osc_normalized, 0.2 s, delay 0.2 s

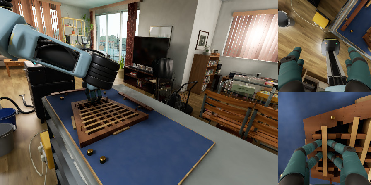R 451 -271 39, 7 1 -100, -55 -83 -5, 9, tips 19 -12 130, 19 13 131, -19 13 130, -19 -11 130. L 385 144 308, 0 0 -100, 0 -100 0, 112, tips 19 66 131, 19 -66 131, -19 -66 131, -19 66 131. Base. Camera -172 -666 372, 91 21 -35, 25 -97 8

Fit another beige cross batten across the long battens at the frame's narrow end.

[0.002, 0.001, 0.043, 0.000, 0.000, 0.000, 0.80, 0.000, 0.000, 0.000, 0.000, 0.000, 0.000, 0.000, -0.007, 0.001, 0.000, 0.000, 0.000, 0.000, 0.000, 0.000, 0.000, 0.000, 0.000, -1.00, 0.000, 0.000, 0.000, 0.000, 0.000, 0.000, 0.000, 0.000, 0.000, 0.000, 0.000, 0.000, 0.000, 0.000, 0.000]
